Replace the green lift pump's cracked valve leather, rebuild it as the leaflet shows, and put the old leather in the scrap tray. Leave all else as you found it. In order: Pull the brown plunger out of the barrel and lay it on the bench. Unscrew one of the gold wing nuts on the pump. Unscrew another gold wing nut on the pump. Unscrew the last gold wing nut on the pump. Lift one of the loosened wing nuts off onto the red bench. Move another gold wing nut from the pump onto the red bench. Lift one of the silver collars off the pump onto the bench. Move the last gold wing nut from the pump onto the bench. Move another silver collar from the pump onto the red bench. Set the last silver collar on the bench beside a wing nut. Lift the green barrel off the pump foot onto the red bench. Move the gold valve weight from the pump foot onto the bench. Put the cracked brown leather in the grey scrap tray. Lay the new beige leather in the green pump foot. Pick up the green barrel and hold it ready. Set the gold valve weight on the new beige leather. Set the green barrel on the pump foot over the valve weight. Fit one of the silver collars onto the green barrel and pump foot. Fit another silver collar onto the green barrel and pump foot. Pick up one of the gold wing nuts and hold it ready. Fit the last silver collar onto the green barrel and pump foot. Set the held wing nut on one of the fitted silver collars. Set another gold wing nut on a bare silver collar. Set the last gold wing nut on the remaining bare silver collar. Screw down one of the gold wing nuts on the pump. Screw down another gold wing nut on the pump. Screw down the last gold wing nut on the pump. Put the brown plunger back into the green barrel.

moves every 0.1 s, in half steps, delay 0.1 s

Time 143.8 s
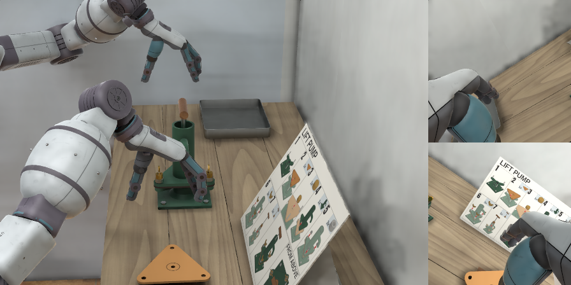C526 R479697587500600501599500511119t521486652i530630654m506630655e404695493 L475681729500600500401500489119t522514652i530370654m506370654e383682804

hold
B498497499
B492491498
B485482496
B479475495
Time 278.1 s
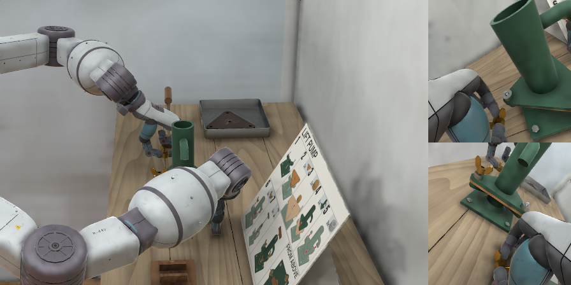C526 R506743626500600503495497600005t524538632i527573635m509554591e432698519 L477720686503600501403503476004t524461633i527427635m509445580e388676778

Rm500500496 L548478475
Rm500500496 L536494482
Rt500504499i500496499m500500496 L520504492
Rt501504499m500500496 L508506497
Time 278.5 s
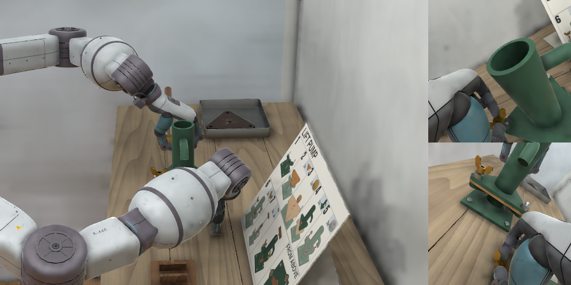C526 R506743626500600503495497600004t524539633i527572635m509554586e432698519 L485718682502600501403503476004t524461633i527427635m509445580e396676772

Rm500500496 L500506500
hold
Rm500501497
hold
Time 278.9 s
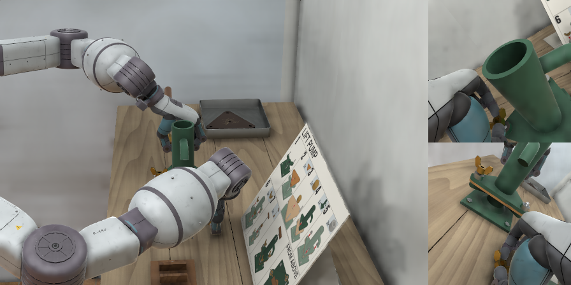C526 R506743626500600503495497600005t524539633i527572636m509555581e432698519 L485718682503600501403503476004t524461633i527427635m509445580e396676772

hold
R500494500 L500502500
R499484502 L500504500
R499468506e505482498 L500508500e497496501
R498456517e509476504 L500510500
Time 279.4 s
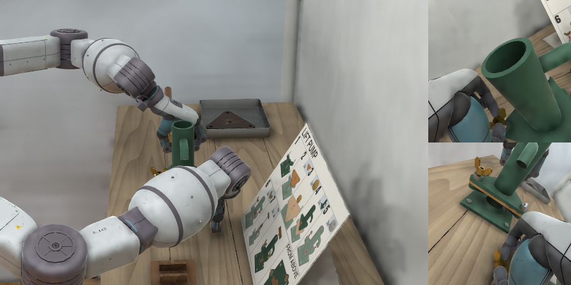C526 R506741626500600503495497600005t524539633i527572636m509555580e433696519 L485719682503600501403503476004t524461633i527427635m509445580e396676772

R497442532e515474514 L500510500
R496434549502500501500e522472527 L499512502
R495430564 L501510503
R494434575 L502506501
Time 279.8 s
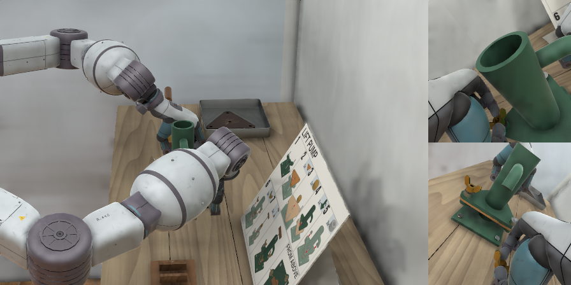C526 R505729633500600504496496600005t524539633i527572636m509555580e437691524 L485722682503600501403503476004t524461633i527427635m509445580e395676773

R492448583
R493464581
R495482569e520486546
R497496552 L500502500
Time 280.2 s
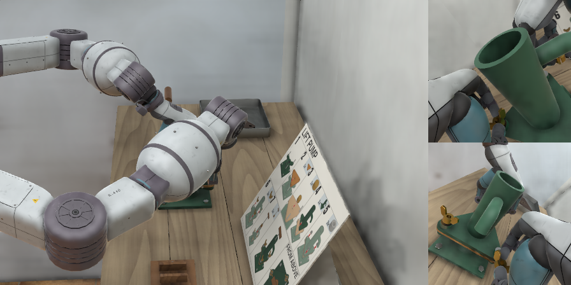C526 R504719650500600504495496600005t524539633i527572636m509555580e442687536 L485722682503600501403503476004t524461633i527428635m509445580e395677772

R499504529
R501508512
hold
hold
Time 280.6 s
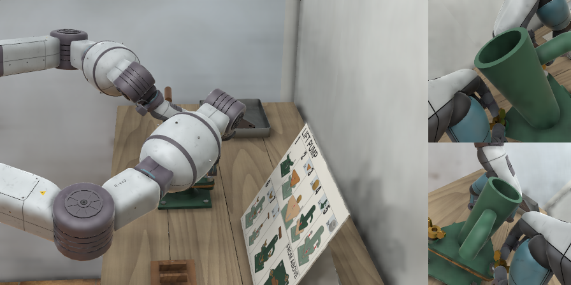C526 R504719655500600504496496600005t524539633i527572636m509555580e443687538 L485722682503600501403503476004t524461633i527428635m509445580e395677773

hold
hold
R499502502 Lt501497499i500502499
R499504502 L500500500t500499500i500501500
R499508502 Lt500501500i500499500
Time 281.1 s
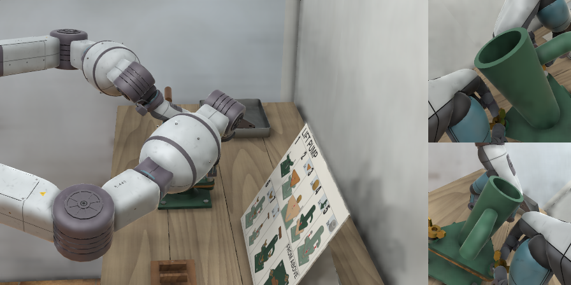C526 R503720656500600504496496600005t524539633i527572636m509555580e443687538 L485722682503600501403503476004t524461633i527427635m509445580e395677773

R499510502 L502498501
R499512502 L502492501t500501500i500499500
R499512502 L500484500t500501500i500499500
R500510500 L496472500t500503500i499497500
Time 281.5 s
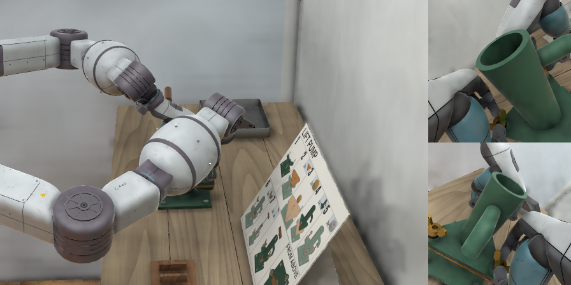C526 R503722656500600504496496600005t524539633i527572636m509555580e443689538 L485719682503600501403503476007t524463633i527426635m509445580e395676772

R500508500 L490464502500502500500t500507501i499492500m500501504
L474458507499504502500t500504500i499492500m500500507
L457458514499506502500t500501500m500501509
L439462519498508504500m500500507e456474534
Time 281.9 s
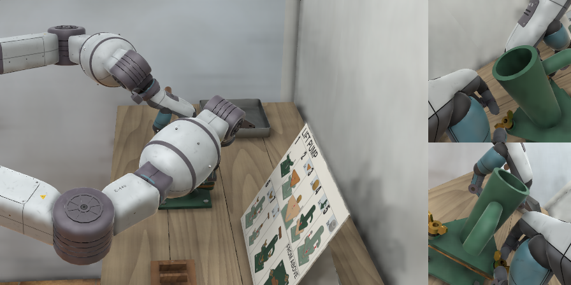C526 R503723656500600504496496600005t524539633i527572635m509555580e443689538 L480712684503600501402503479015t524468633i526418635m509446587e392673775

L429468523498510504500m500500505e445474540
L427472522500512504500m500500503e444478537
L434476521500510504500m500500502
L450482515498508504500
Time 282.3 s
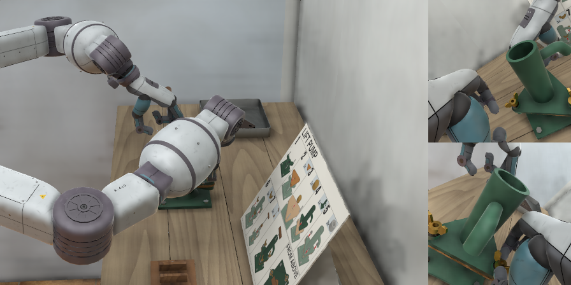C526 R503723656500600504496496600005t524538633i527572635m509555580e443689538 L465706688501600501401501486015t524467633i526417635m509446592e381668783

L468490511
L484496505
hold
hold
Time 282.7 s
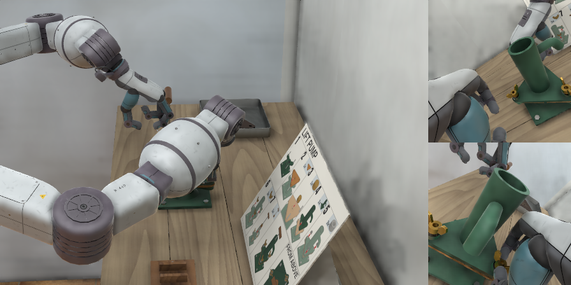C526 R503723656500600504496496600005t524539633i527572635m509555580e443689538 L461704689500600500401500488015t524467633i526417635m509446592e377668785

hold
R500500500t500502500i500498499
Rt500501500i500499500
Rt500499500i500501500
R499498502
R500492500t500499500i500501500
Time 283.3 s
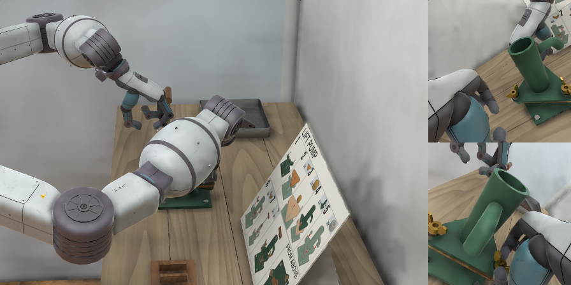C526 R503723656500600504496496600007t524537633i527573636m509555580e443689539 L461704689500600500401500488015t524467633i526417635m509446592e377668785

R500482500t501499500i500502500
R502468492t500495500i499506500m500500501
R504460482t500494500i499510499m500499506
R511458461t500496500i499508500m500499509e500474478
